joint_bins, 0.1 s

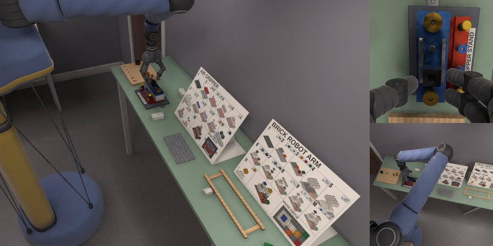R joints 96 39 -122 111 -62 -6 -1, 670 -214 121, 0 0 -100, -95 32 0, 35, tips 0 -29 176, 15 29 178, -15 28 178. Torso joints 914. Base. Camera -207 -1364 1004, 54 54 -65, 73 -69 4

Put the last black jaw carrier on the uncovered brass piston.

129 121 130 125 127 131 141 59 128 128 128 128 128 128 128 128 128 126 128 128 128
